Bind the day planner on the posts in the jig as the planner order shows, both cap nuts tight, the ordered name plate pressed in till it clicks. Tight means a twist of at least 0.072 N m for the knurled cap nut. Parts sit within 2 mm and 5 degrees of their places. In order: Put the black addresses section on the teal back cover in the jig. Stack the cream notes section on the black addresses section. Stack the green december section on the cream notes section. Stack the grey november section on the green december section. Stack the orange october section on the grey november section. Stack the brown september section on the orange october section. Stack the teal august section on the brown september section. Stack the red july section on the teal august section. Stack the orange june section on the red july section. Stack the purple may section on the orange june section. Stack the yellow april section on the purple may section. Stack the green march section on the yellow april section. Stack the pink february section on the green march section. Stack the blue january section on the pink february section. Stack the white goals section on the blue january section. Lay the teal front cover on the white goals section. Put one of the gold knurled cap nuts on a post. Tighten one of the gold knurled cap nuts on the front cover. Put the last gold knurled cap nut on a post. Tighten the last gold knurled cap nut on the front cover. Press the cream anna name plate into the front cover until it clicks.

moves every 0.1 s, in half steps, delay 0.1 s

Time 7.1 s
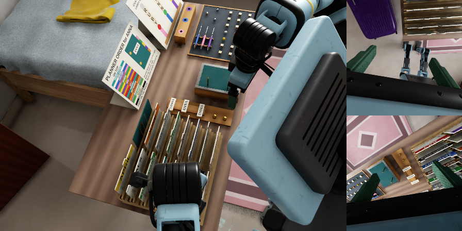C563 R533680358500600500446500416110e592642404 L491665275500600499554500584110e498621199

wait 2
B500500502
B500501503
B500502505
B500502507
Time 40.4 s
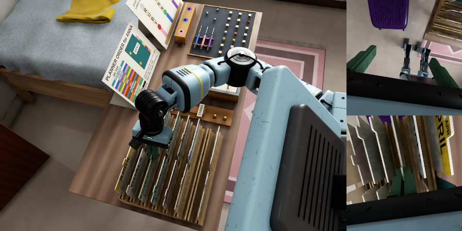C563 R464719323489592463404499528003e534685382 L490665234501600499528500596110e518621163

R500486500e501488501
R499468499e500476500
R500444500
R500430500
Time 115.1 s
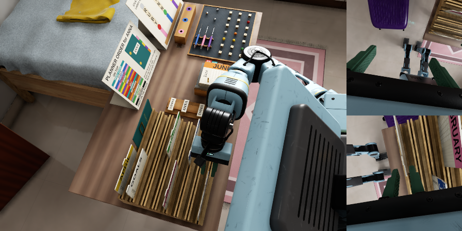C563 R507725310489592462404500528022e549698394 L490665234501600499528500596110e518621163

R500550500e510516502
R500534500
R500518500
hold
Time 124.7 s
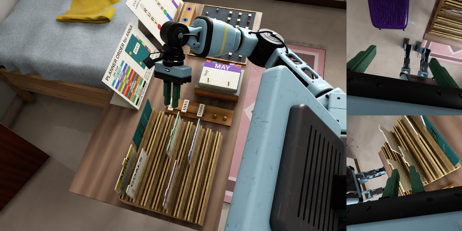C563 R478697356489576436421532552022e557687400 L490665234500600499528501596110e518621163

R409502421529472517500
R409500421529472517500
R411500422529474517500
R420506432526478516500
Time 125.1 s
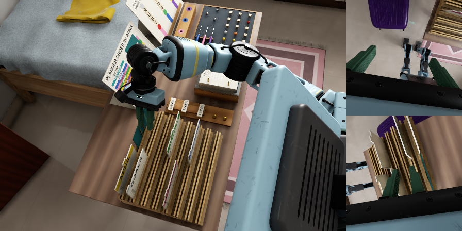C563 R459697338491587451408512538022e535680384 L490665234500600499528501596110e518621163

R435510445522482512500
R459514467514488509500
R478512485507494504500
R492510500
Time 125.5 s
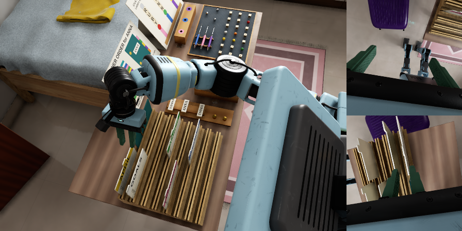C563 R447699328489592462404500528022e523674367 L490665234501600499528500596110e518621163

R497502500
hold
R500500500
R500502500
R500508500
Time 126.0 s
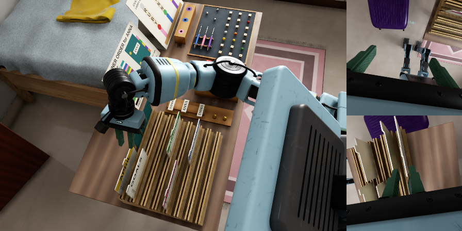C563 R446700328489592463404500528022e522674366 L490665234501600499528500596110e518621163

R500518503
R500532503
R500542503
R500546503499500501500
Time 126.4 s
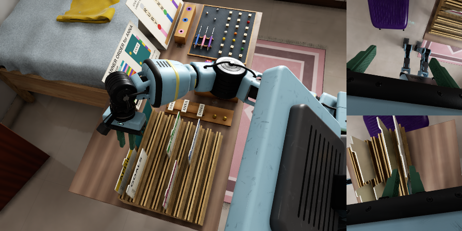C563 R446705328489592463404500527022e523676367 L490665234501600499528500596110e518621163

R500544503
R500534500
R499522499
hold
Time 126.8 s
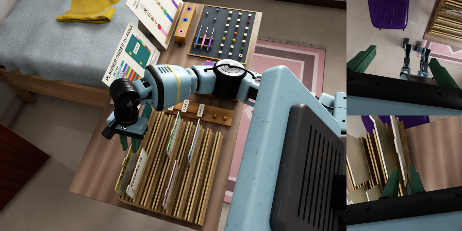C563 R446713328489592462404499528022e524682369 L490665234501600499528500596110e518621163

R500502500
R500500500500500500478
hold
hold
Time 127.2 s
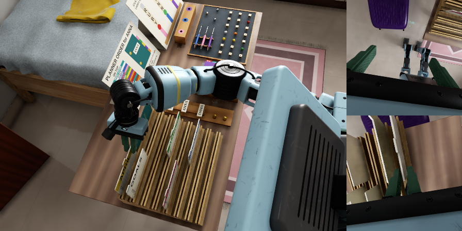C563 R446713328489592462404499528007e524682369 L490665234501600499528500596110e518621163

R500500500
R500498500
R500486500
R500468500
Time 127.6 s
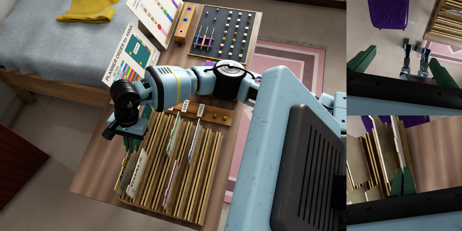C563 R446713328489592462404500528002e524682369 L490665234501600499528500596110e518621163

R500444500
R500430500
R500438500
R500458500
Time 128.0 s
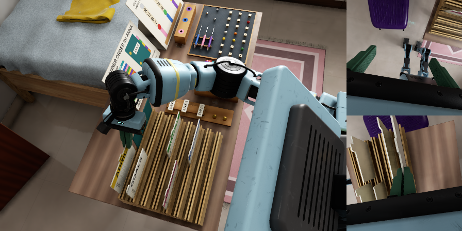C563 R446701328489592462404499528002e523676367 L490665234501600499528500596110e518621163

R500480500
R500492500
hold
hold
R501484501499502499500
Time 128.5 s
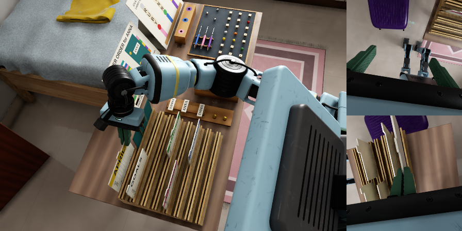C563 R446697328489592462404500528002e522673366 L490665234501600499528500596110e518621163

R503462503494506497500
R508430503489510494500
R514408509483514491500
R525404518479518489500
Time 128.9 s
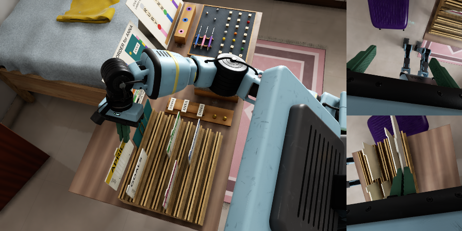C563 R447689329489591459405503532002e522669365 L490665234501600499528500596110e518621163

R536422527476522486500
R554462543472526485500
R566500556471528483500
R577530568468528483500
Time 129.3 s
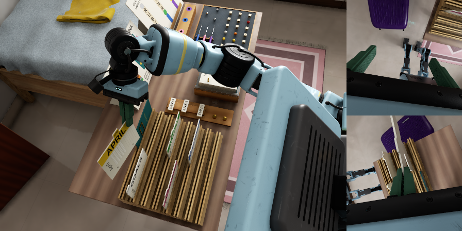C563 R455673334489583446412518545002e527665372 L490665234501600500528500596110e518621163

R583542571467526482500
R585548574467528482500e606572593
R584548572468528483500
R585548574468528483500
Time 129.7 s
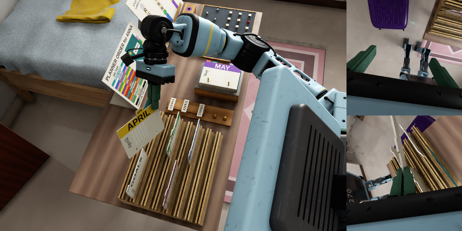C563 R472681349486571431427540555002e545681393 L490665234501600500528500596110e518621163

R585548574468528483500
R584546575468528483500
R581546575468528483500
R581548575468528483500
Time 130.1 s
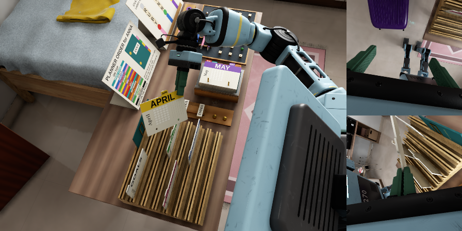C563 R490691365477555420445561558002e572691406 L490665234501600500528500596110e518621163

R582548576469528482500
R582546576469528482500
R581546578468528483500
R581546578468528483500
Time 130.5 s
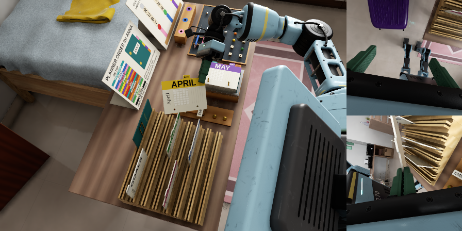C563 R507701381466540415466579551002e600689410 L490665234501600500528500596110e518621163

R581546578471528483500
R582544579471528483500
R582542579468528483500e540464490
R579540579469528485500e527478491
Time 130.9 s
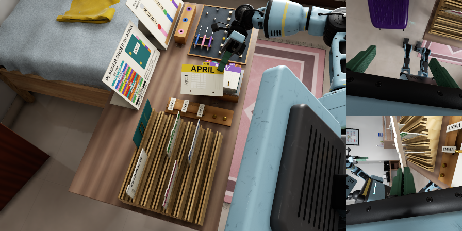C563 R524710398452526416486592536002e616677408 L490665234501600500528500596110e518621163

R574540573472526485500
R560544556478520488500
R541542538485512492500
R521534519493506496500
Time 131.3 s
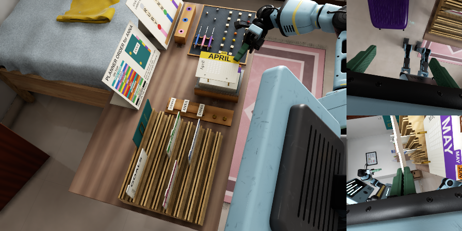C563 R540719413438515423502598518002e620674407 L490665234501600499528500596110e518621163

R505522506
R499510499499500499500
R499504499
hold
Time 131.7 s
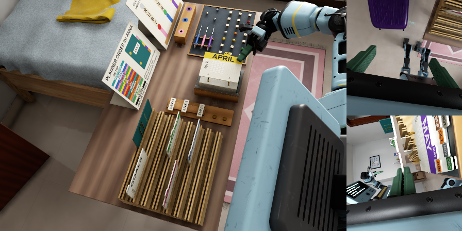C563 R543724416436514424505599514002e619676407 L490665234501600499528500596110e518621163

hold
R500504500
R500510500
R500516500
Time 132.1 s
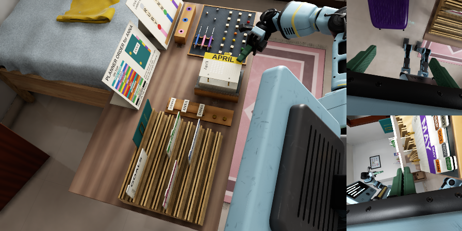C563 R543724416436514424505599514002e619676407 L490665234501600499528500596110e518621163

R499520499
R499520499
R500518500
R500514500
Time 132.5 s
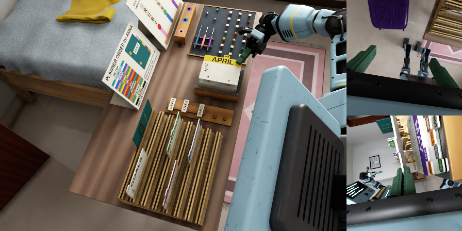C563 R543728416436514424505599514002e617679408 L490665234501600499528500596110e518621163

R500514500
R500512500
R500510500500500500500
hold
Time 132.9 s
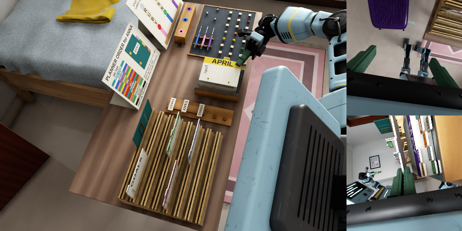C563 R543731416436514424504599514002e616681408 L490665234501600499528500596110e518621163

hold
hold
R500504500
R500510500
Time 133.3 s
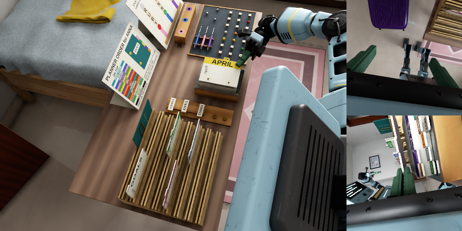C563 R543732416436514424504599514002e616681408 L490665234501600499528500596110e518621163

R500512500
R500510500500500500511
R500504500504500499500
R499498499507500499500
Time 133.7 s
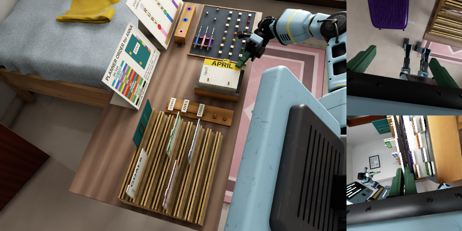C563 R543734416437514424504599514012e616682408 L490665234501600499528500596110e518621163

hold
hold
hold
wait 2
R508500509
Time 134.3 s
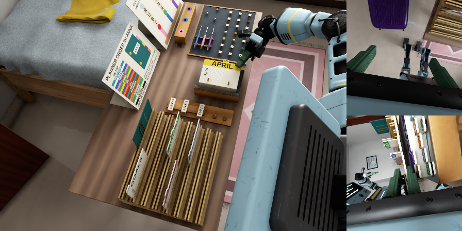C563 R542734416437516424505598517013e616681408 L490665234501600499528500596110e518621163

R516500518
R527500529
R534494539501498501500
R529474534510490505500
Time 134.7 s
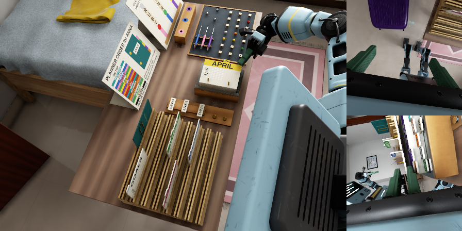C563 R546733419437516424505598517013e616682408 L490665234501600499528500596110e518621163

R516452518520482509509
R493432490531472515500
R470424462538464520500
R445432439540460523500
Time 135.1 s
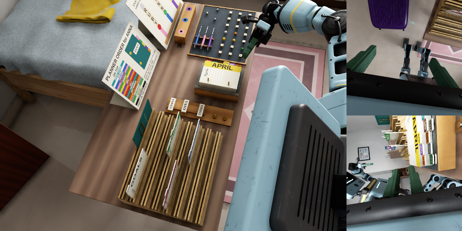C563 R549724423445523420495595530022e616680408 L490665234500600499528500596110e518621163

R432446427543458523500
R423456421544458524500
R419460419544458524500
R418466418543458523500
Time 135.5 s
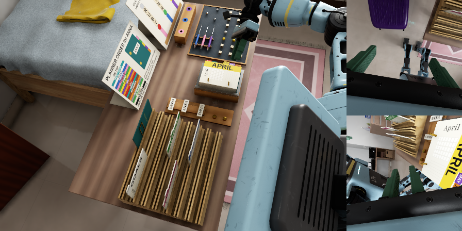C563 R536712408466541416467579552022e615679408 L490665234501600499528501596110e518621163

R416472419543460523500e427538510
R416482419543460523500e411536507
R415490418543458523500
R412500418543458523500
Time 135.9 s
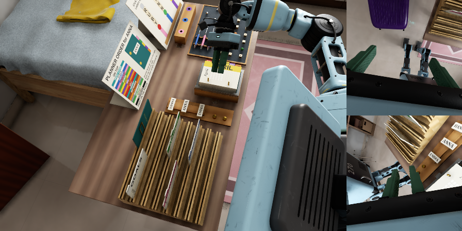C563 R518706391482563425438552559022e600687410 L490665234500600499528501596110e518621163

R409500418542460524500
R409500418542460524500
R412500421543460523500
R420504429539464521500
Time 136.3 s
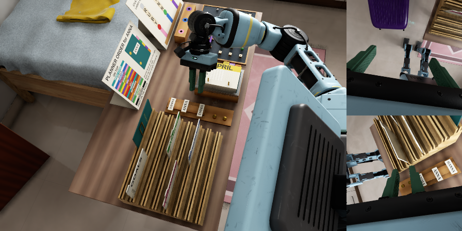C563 R499706373490582443414522547022e574692407 L490665234500600499528501596110e518621163

R434508444532470517500
R459512465521482511500
R479512484510492507500
R493508496503496503500
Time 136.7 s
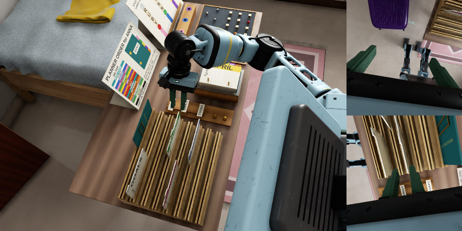C563 R485708361490592462405502530022e557692399 L490665234501600499528500596110e518621163

hold
R500500500
hold
R501502499
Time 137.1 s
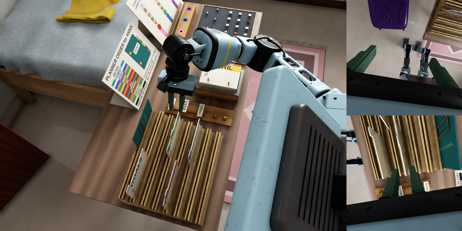C563 R484709360489592463404500528022e556692399 L490665234501600499528500596110e518621163

R503514500
R501528501
R500546500
R501558499499500501500
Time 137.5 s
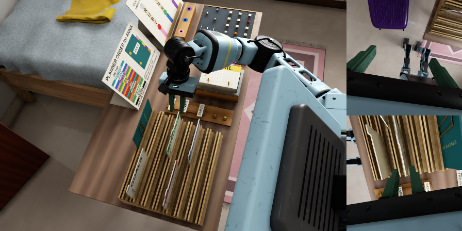C563 R484713360489592463404500528022e557693399 L490665234501600499528500596110e518621163

R501552499
R500534500
R500516500
hold
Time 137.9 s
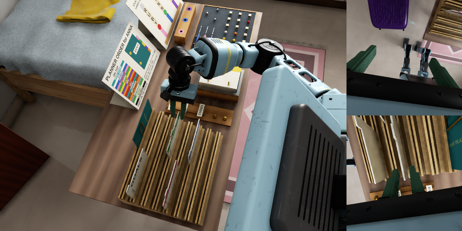C563 R484722360489592462404500528022e560698400 L490665234501600499528500596110e518621163

hold
R500500500501500501478
hold
hold
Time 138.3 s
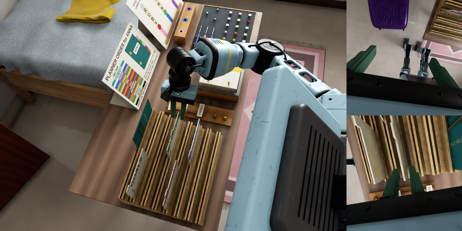C563 R484722360489592463404499528014e560698400 L490665234501600499528500596110e518621163

hold
R500496500
R500484500
R500468500
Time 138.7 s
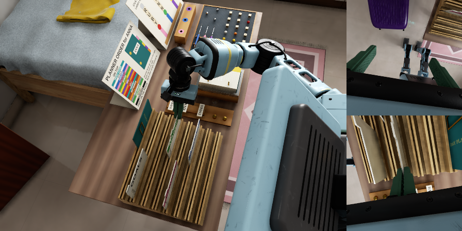C563 R484722360489592463404499528002e560698400 L490665234501600499528500596110e518621163

R500446500
R500430500
R500438500
R500458500
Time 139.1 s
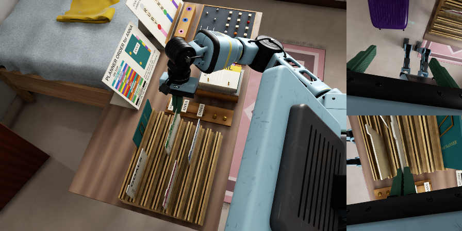C563 R484710360488592463404499528002e557694400 L490665234501600499528500596110e518621163

R500478500
hold
hold
hold
R501484501497502497500
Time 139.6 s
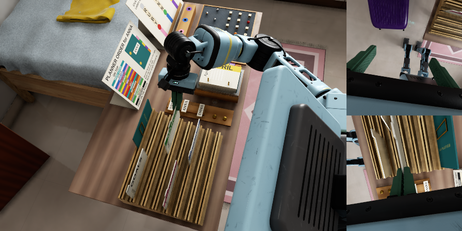C563 R484706360488592463404499528002e556691399 L490665234501600499528500596110e518621163

R506464503493506496500e501474504
R511436506486514494500e510456510
R519418515479520489500e512458510
R533430527468528483500e529476517
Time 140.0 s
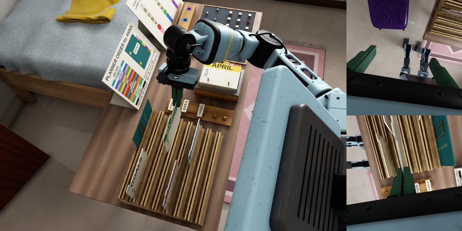C563 R486699361489590459406504533002e556686400 L490665234501600499528500596110e518621163

R548462537461534479500
R561504550457538477500
R569534559456542476500
R571552565451544474500
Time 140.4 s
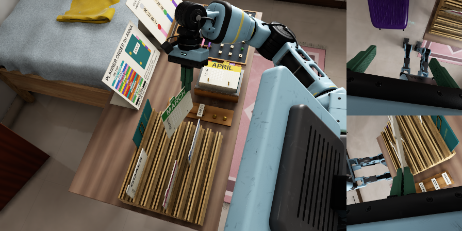C563 R495690369489578439418527550002e568685405 L490665234501600499528500596110e518621163

R573554566451544474500
R573554569453542476500
R573554569453542476500
R571556570451544474500
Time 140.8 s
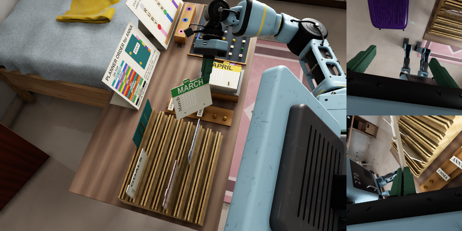C563 R510701383478556420444560557002e595688410 L490665234501600500528500596110e518621163

R570554572454544474500
R571550573454542474500
R572544575454542474500
R572538577456542476500
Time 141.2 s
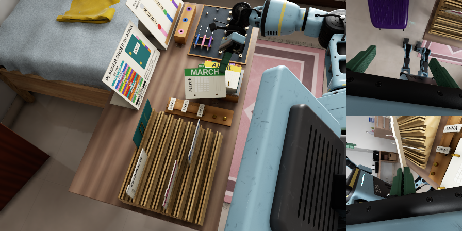C563 R526713398459533415476586545002e614680408 L490665234501600500528500596110e518621163

R571532576457540477500
R556530560465530483500
R538532541476520489500
R518528519489510494500
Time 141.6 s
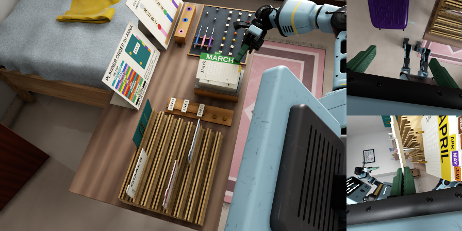C563 R540720413440516422501598520002e619674407 L490665234500600499528500596110e518621163

R505520506496504498500
hold
R499502499
hold
